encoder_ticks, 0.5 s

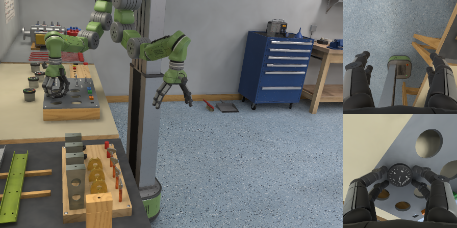R joints -49 16 32 55 134 129 -32, 411 179 81, 0 0 -100, -83 -56 0, 54, tips 20 -34 146, 18 36 146, -18 35 146, -18 -34 146. L joints 100 -8 71 49 59 -147 138, 4 633 168, 0 0 -100, 100 -3 0, 126, tips 18 74 147, 18 -74 147, -18 -74 147, -18 74 147. Torso joints 823. Base. Camera 599 1803 647, -42 -83 -37, -90 42 9
1495,2228,2407,2679,3568,3515,1686,54,20,-34,146,18,36,146,-18,35,146,-18,-34,146,3187,1960,2853,2609,2724,378,3614,126,18,74,147,18,-74,147,-18,-74,147,-18,74,147,823,0,0,2048

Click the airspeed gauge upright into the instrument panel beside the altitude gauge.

1510,2191,2466,2695,3525,3580,1628,62,18,-39,146,18,39,146,-18,40,146,-18,-40,146,3188,1958,2855,2610,2725,377,3615,126,18,74,147,18,-74,147,-18,-74,147,-18,74,147,823,0,0,2048
